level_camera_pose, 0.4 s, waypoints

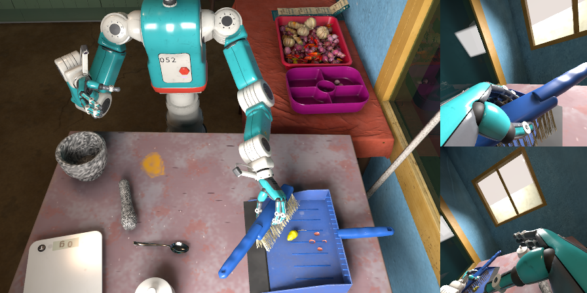R -251 572 630, 94 11 -32, -30 -12 -95, 63, tips 10 -8 81, 14 69 82, 3 70 83, -8 70 80, -19 69 68. L 101 759 435, -22 69 -69, -75 33 57, 31, tips 9 -7 82, 13 -48 83, 2 -48 83, -8 -44 80, -18 -57 72. Camera 860, 0 76 65, 100 1 0
R437643408594511468470488405063t500500500i500500500m500500500r500500500l500500500 L525690359478569431425533557031t500500500i500500500m500500500r500500500l500500500

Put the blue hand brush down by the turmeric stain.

L526689359479570431425533557016t504474494i500512497m500507498r500502499
